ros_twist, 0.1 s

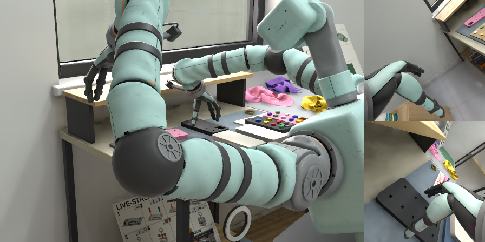R 703 -282 39, 0 0 -100, -15 -99 0, 81, tips 13 -10 103, 18 89 104, 3 90 105. L 443 354 268, 0 0 -100, -100 0 0, 81, tips 13 10 103, 18 -89 104, 3 -90 105. Base. Camera -206 936 479, 61 -74 -28, -77 -64 0

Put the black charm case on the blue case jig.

right_twist: {linear: {x: -0.004, y: 0.003, z: -0.042}, angular: {x: 0.00, y: 0.00, z: 0.00}}
right_gripper: {position: 0.081}
right_thumb: {thumb_x: 0.000, thumb_y: 0.000, thumb_z: 0.000}
right_index: {index_x: 0.000, index_y: 0.000, index_z: 0.000}
right_middle: {middle_x: 0.000, middle_y: 0.000, middle_z: 0.000}
left_twist: {linear: {x: 0.000, y: 0.000, z: 0.000}, angular: {x: 0.00, y: 0.00, z: 0.00}}
left_gripper: {position: 0.081}
left_thumb: {thumb_x: 0.000, thumb_y: 0.000, thumb_z: 0.000}
left_index: {index_x: 0.000, index_y: 0.000, index_z: 0.000}
left_middle: {middle_x: 0.000, middle_y: 0.000, middle_z: 0.000}
cmd_vel: {linear: {x: 0.000, y: 0.000}, angular: {z: 0.00}}
